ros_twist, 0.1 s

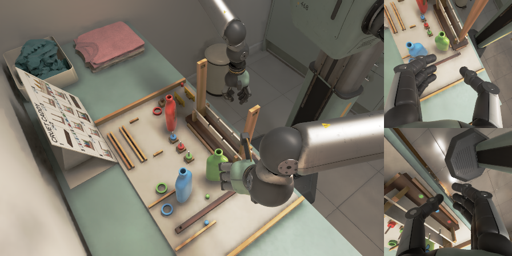R 317 -79 118, -9 3 -100, -94 32 10, 17, tips 0 -18 145, 23 16 146, 0 17 146, -23 17 147. L 542 299 310, -18 -51 -84, -95 30 3, 46, tips 0 33 144, 23 -31 146, 0 -31 146, -23 -32 146. Base. Camera 790 555 949, -24 -55 -80, -91 41 -1

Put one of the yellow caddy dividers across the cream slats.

right_twist: {linear: {x: 0.005, y: 0.000, z: -0.002}, angular: {x: 0.00, y: 0.00, z: 0.00}}
right_gripper: {position: 0.017}
right_thumb: {thumb_x: 0.000, thumb_y: 0.000, thumb_z: 0.000}
right_index: {index_x: 0.000, index_y: 0.000, index_z: 0.000}
right_middle: {middle_x: 0.000, middle_y: 0.000, middle_z: 0.000}
right_ring: {ring_x: 0.000, ring_y: 0.000, ring_z: 0.000}
left_twist: {linear: {x: 0.005, y: 0.000, z: -0.003}, angular: {x: 0.00, y: 0.00, z: 0.00}}
left_gripper: {position: 0.047}
left_thumb: {thumb_x: 0.000, thumb_y: 0.000, thumb_z: 0.000}
left_index: {index_x: 0.000, index_y: 0.000, index_z: 0.000}
left_middle: {middle_x: 0.000, middle_y: 0.000, middle_z: 0.000}
left_ring: {ring_x: 0.000, ring_y: 0.000, ring_z: 0.000}
cmd_vel: {linear: {x: -0.016, y: 0.126}, angular: {z: -0.55}}
